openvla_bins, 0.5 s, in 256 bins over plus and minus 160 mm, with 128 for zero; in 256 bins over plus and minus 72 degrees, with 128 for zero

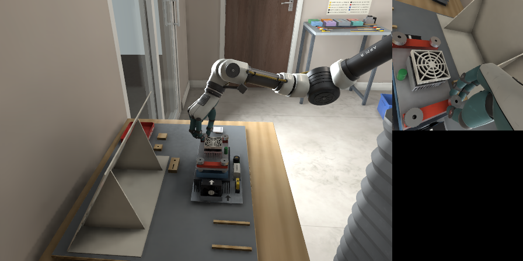R 27 14 965, 3 85 52, -77 36 -53, 14, tips 17 32 124, 24 61 125, 6 62 125, -10 41 58, -22 40 53. Base. Camera 1466, -2 -85 -52

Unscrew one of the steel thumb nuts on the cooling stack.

128 128 128 127 92 107 0 127 128 128 128 128 128 128 128 128 128 129 127 128 129 127 128 128 128
